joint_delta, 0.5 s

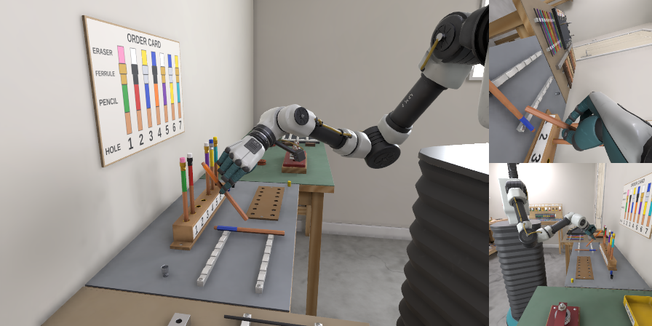R joints 4 35 115 55 -57 -63, 513 -298 1000, 62 -13 -78, 40 90 16, 0, tips 15 35 124, 16 56 126, 6 45 67, -10 41 60, -22 40 54. Torso joints 439. Base. Camera 612 414 1254, -20 -95 -26, -98 21 -1

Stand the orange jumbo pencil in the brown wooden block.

R454509499340666460499t500506499i501494499m500500500r500500500l500500500 B500500500
